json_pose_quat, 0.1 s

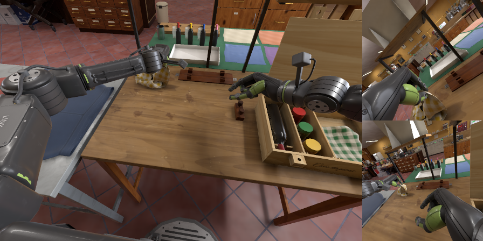R 514 -100 195, 0 82 -58, 100 -1 -1, 11, tips 15 28 124, 16 66 126, 6 43 74, -10 40 66, -22 39 60. L 729 170 148, 49 7 -87, -87 0 -49, 0, tips 14 -40 125, 21 -51 126, 6 -45 63, -10 -43 56, -22 -42 51. Base. Head 8 50. Camera 100 10 528, 63 9 -77, 14 -99 0
{"right": {"position": [0.514, -0.100, 0.195], "rotation": [0.326, -0.632, -0.624, -0.325], "gripper": 0.011, "thumb": [0.015, 0.028, 0.124], "index": [0.016, 0.066, 0.126], "middle": [0.006, 0.043, 0.074], "ring": [-0.010, 0.040, 0.066], "little": [-0.022, 0.039, 0.060]}, "left": {"position": [0.729, 0.170, 0.148], "rotation": [0.205, -0.690, 0.676, -0.156], "gripper": 0.000, "thumb": [0.014, -0.040, 0.125], "index": [0.021, -0.051, 0.126], "middle": [0.006, -0.045, 0.063], "ring": [-0.010, -0.043, 0.056], "little": [-0.022, -0.042, 0.051]}, "base": [0.000, 0.000, 0.000], "head": [0.141, 0.873]}

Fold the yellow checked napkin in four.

{"right": {"gripper": 0.012, "thumb": [0.015, 0.029, 0.125], "index": [0.016, 0.065, 0.125], "ring": [-0.010, 0.041, 0.066], "little": [-0.021, 0.039, 0.059]}, "left": {"position": [0.712, 0.165, 0.181], "rotation": [0.147, -0.698, 0.680, -0.168], "gripper": 0.001, "thumb": [0.017, -0.059, 0.118], "index": [0.019, -0.034, 0.118], "little": [-0.021, -0.042, 0.051]}, "head": [0.142, 0.873]}
